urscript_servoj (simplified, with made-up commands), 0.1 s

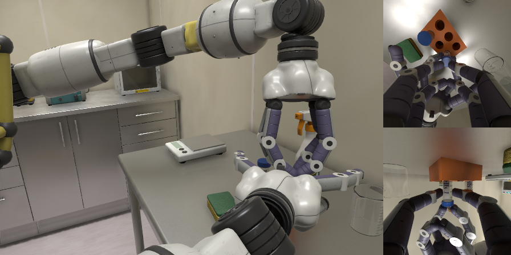R joints 69 24 -70 80 116 -26 -137, 910 114 114, 34 92 -20, -94 35 0, 20, tips 29 -21 233, 29 25 233, -29 132 227, -29 -132 227. L joints 102 11 -94 48 110 -90 -145, 909 90 148, 0 -21 -98, 100 -4 1, 10, tips 29 14 234, 29 -21 234, -29 -10 233, -29 9 233. Torso joints 590. Camera 767 -521 448, -14 94 -31, 99 13 -4
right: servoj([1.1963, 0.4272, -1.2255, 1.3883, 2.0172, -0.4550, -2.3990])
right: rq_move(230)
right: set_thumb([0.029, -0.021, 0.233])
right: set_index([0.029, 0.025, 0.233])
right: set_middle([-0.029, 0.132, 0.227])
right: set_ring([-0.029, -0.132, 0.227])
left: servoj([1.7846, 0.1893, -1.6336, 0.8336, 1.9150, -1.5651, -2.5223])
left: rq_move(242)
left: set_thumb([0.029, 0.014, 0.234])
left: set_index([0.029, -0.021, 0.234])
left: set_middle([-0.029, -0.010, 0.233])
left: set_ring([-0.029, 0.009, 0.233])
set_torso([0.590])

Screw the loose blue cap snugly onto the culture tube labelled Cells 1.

right: servoj([1.1960, 0.4268, -1.2236, 1.3871, 2.0190, -0.4582, -2.4014])
right: rq_move(248)
right: set_thumb([0.029, 0.000, 0.224])
right: set_index([0.029, -0.006, 0.220])
left: servoj([1.7769, 0.1601, -1.6319, 0.7692, 1.9366, -1.6209, -2.8027])
left: rq_move(255)
left: set_thumb([0.030, -0.008, 0.223])
left: set_index([0.029, 0.013, 0.218])
left: set_middle([-0.029, 0.020, 0.217])
left: set_ring([-0.029, -0.021, 0.217])
